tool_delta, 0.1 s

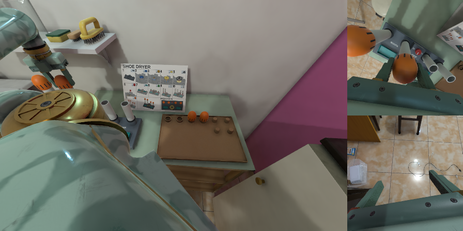R 96 878 -594, -4 81 -59, -97 -16 -16, 110. L -491 309 464, -1 100 0, 97 1 26, 52. Base. Head 50 49. Camera 1394, 0 75 66, 100 0 0

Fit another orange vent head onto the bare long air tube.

R500500500 L500500504500500500490 B500500500
